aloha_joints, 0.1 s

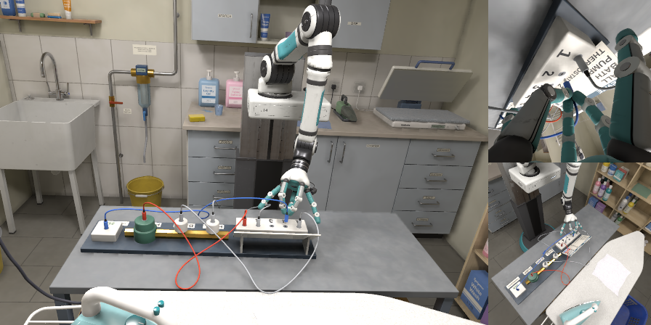R joints -16 51 133 36 -50 2, 530 19 97, 68 -28 -68, 64 -23 73, 3, tips 0 -6 144, 98 -32 141, 9 7 145, -9 7 146, -98 -32 140. Torso joints 892. Base. Camera 1527 -186 706, -91 5 -40, 3 100 6
[-0.283, 0.887, 2.320, 0.635, -0.872, 0.027, 0.02, 0.000, -0.006, 0.144, 0.098, -0.032, 0.141, 0.009, 0.007, 0.145, -0.009, 0.007, 0.146, -0.098, -0.032, 0.140, 0.892, 0.000, 0.000, 0.000]

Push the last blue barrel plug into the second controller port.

[-0.274, 0.876, 2.302, 0.654, -0.798, -0.017, 0.00, 0.000, -0.006, 0.144, 0.099, -0.032, 0.140, 0.005, 0.006, 0.144, -0.004, 0.006, 0.144, -0.098, -0.032, 0.140, 0.892, 0.000, 0.000, 0.000]
